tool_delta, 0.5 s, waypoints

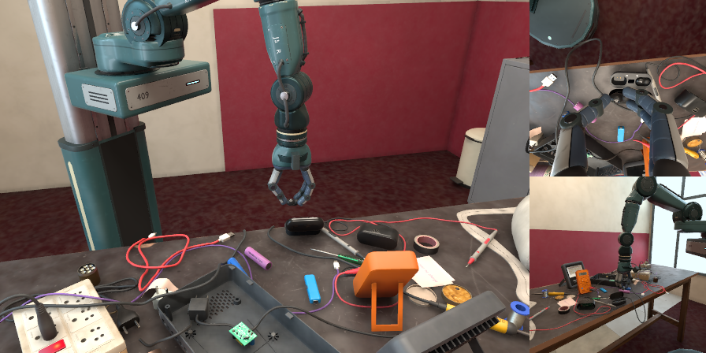R 48 391 685, 0 100 -1, 99 0 13, 17, tips 0 -16 122, 10 13 122, -10 18 124. Camera 477, -1 44 90, 100 2 0

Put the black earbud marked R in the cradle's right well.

R506503506500500500486t500503499i500499500m500496499
